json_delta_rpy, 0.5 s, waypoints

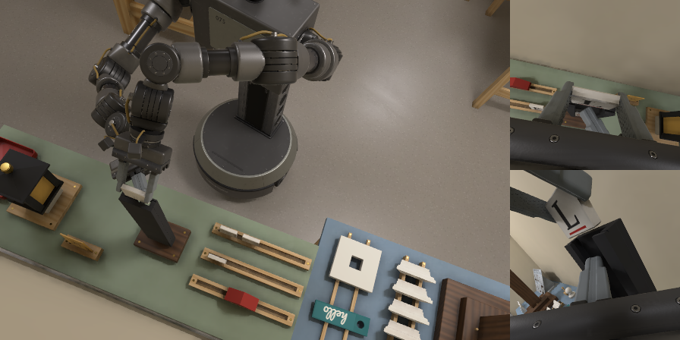R 705 108 358, 59 81 3, 78 -55 -31, 0. L 719 113 440, 67 14 -73, 21 -98 0, 57. Base. Camera 857 448 1227, -38 -16 -91, -54 84 7

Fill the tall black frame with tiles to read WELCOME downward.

{"right": {"position": {"x": -0.5, "y": -0.2, "z": -0.2}}, "left": {"position": {"x": -0.3, "y": -0.3, "z": -10.3}, "rotation": {"roll": 0.1, "pitch": 0.4, "yaw": 0.1}, "grip": 0.43}, "base": {"forward": 0.3, "left": 0.0, "turn_left": 0.0}}
